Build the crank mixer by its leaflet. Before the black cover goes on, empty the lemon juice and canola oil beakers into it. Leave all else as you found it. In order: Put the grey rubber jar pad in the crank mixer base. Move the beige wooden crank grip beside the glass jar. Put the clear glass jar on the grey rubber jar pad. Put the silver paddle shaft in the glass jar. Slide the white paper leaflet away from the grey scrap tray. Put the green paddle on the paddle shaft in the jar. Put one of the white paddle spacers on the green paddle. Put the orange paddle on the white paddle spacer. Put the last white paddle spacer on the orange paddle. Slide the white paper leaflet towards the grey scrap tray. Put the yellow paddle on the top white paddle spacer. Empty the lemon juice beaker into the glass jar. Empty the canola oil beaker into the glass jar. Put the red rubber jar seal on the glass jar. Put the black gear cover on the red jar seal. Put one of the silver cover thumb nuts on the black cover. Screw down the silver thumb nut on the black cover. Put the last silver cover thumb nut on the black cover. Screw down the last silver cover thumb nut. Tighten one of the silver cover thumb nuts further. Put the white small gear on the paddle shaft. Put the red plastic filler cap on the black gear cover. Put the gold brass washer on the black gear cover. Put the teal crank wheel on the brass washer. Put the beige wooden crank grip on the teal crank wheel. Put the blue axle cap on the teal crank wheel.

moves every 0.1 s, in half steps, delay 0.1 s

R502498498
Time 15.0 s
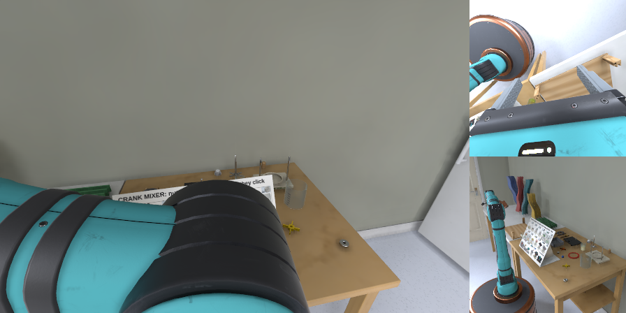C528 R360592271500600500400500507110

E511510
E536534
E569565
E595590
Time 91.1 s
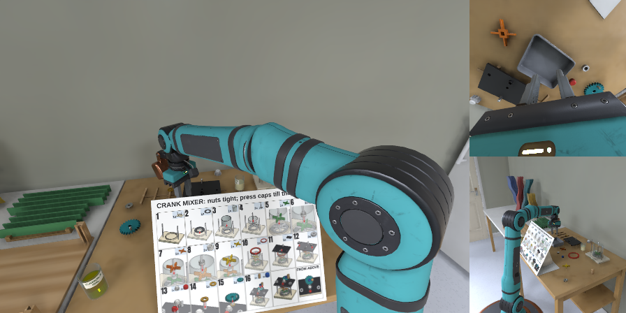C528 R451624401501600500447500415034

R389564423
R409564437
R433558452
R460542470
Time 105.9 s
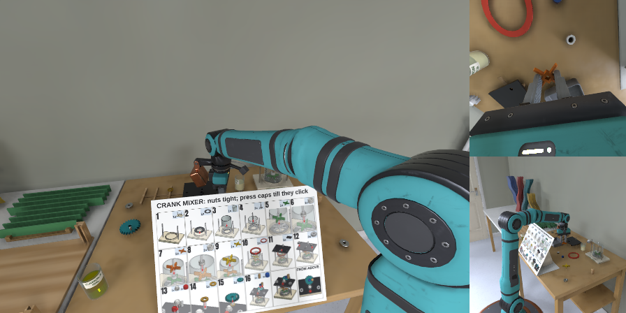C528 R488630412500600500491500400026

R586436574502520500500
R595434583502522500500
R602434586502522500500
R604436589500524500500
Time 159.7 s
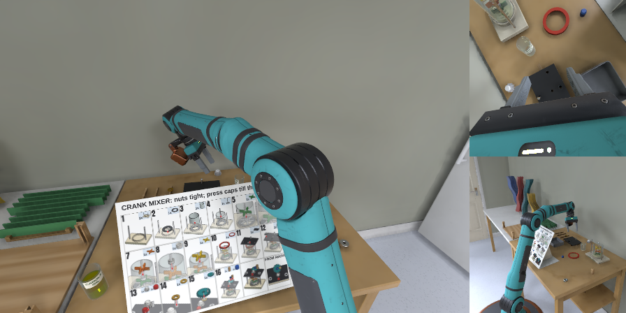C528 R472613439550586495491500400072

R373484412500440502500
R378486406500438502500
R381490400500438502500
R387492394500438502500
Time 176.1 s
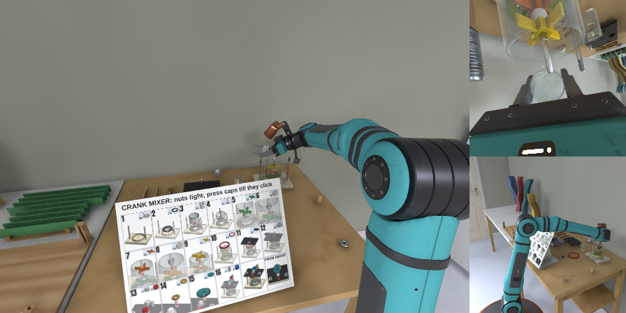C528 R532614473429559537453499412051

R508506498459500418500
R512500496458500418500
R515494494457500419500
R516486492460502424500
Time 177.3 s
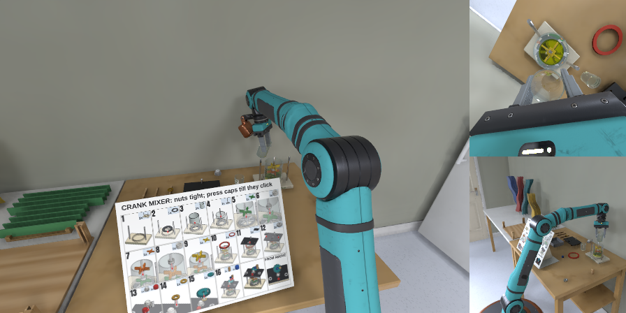C528 R537607471525596487452501412051

R499468489482496471500
R469456485490490485500
R438450479496482493500
R404454471498472496500
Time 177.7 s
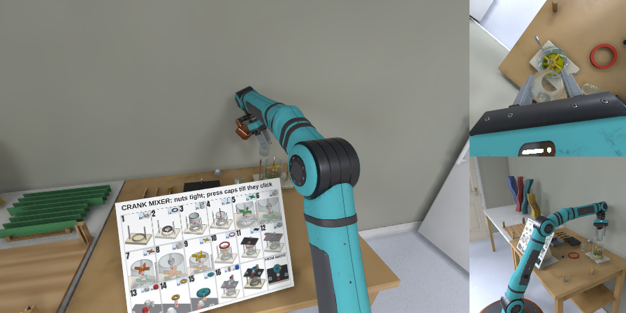C528 R537602470543588478454500411051

R379462464499464498500
R368476454500460500500
R362486449500458500500
R363494442500456500500
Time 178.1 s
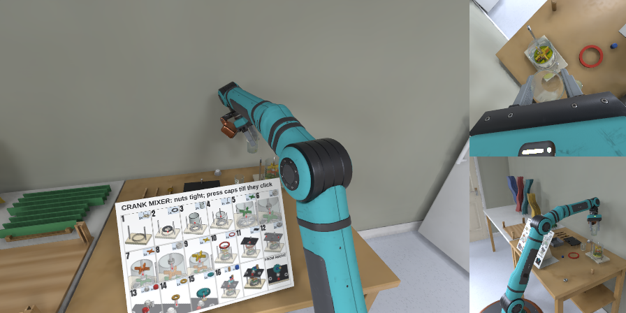C528 R520596465548586485469500405051

R370496440499458502500
R404498452498468502500
R445498472
hold
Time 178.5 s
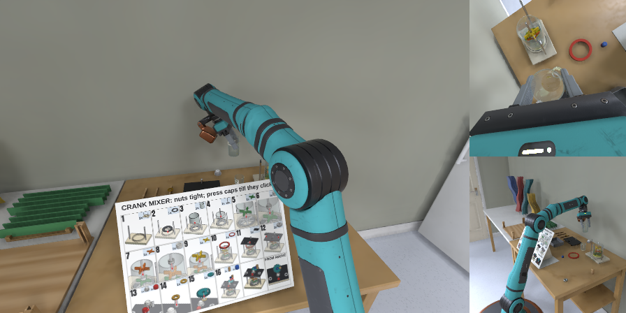C528 R500596457550586495490500400051

hold
hold
hold
hold
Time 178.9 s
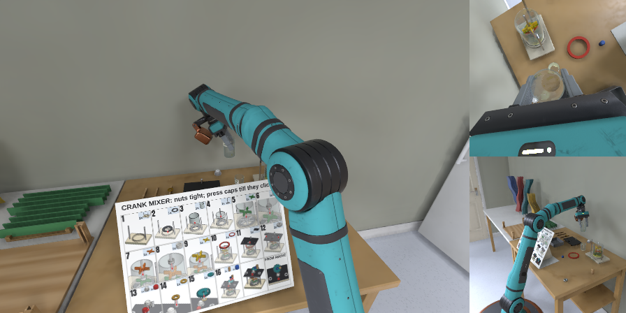C528 R497596456550587496494500400051

hold
hold
R504496498
hold
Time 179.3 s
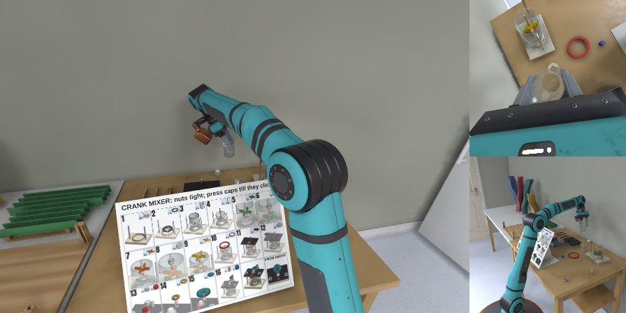C528 R497596455550587497494500400051

hold
hold
R462500476500486500500
R423504455502472500500
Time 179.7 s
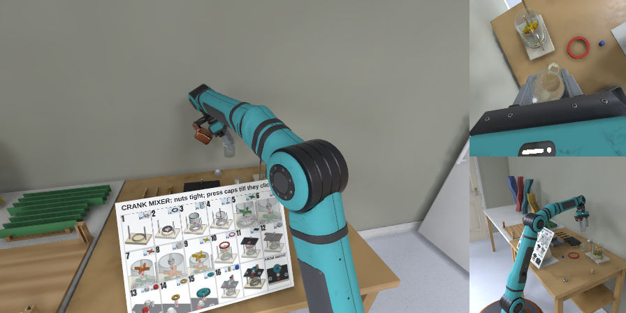C528 R498596455550587497494500400051

R388508432502460500500
R377510420502456500500
R378516415500454500500
R379518411500452502500
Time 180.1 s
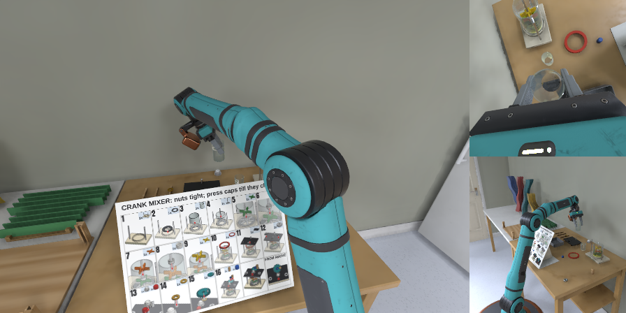C528 R484598448550586506510500401051

R382520407500452502500
R383520403500452502500
R386522399499452502500
R390524395499452502500
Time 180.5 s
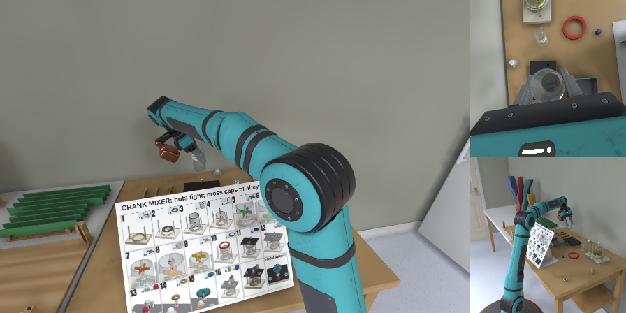C528 R465601434547586518535500406051

R393526391499454502500
R398526390499454502500
R401528386499454502500
R404528382500452500500
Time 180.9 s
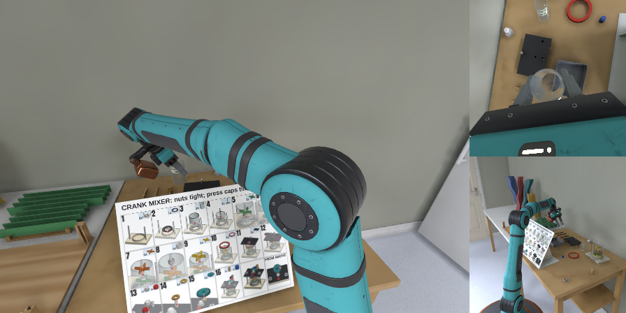C528 R448605418541586529557500418051

R407530378500452500500
R413530376500452500500
R415532373499454501500
R420534371498454501500
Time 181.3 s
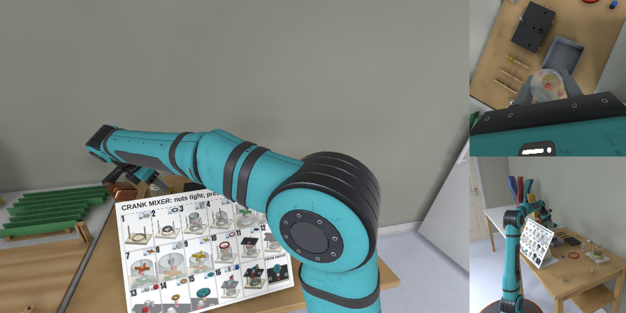C528 R434610401533586539576500435051

R425536368498456501500
R428536367498456501500
R435536364498456501500
R438538361498456501500
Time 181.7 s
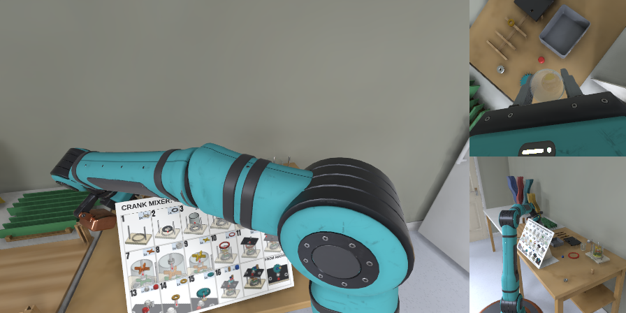C528 R421616381523586545589500455051

R443542359498456501500
R448544359498458501500
R456546361498460501500
R463548367498462500500
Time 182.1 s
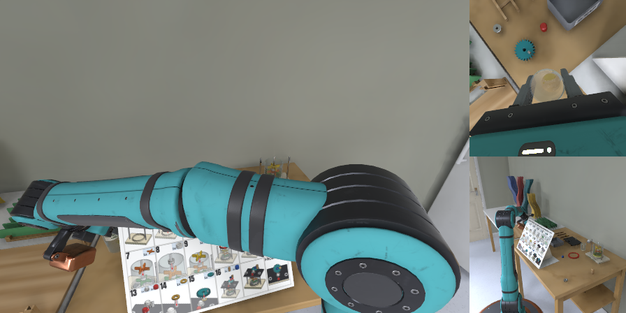C528 R411623357511586549598500479051

R473548389500470502500
R483544418500478502500
R491530451
R496516474498494500500
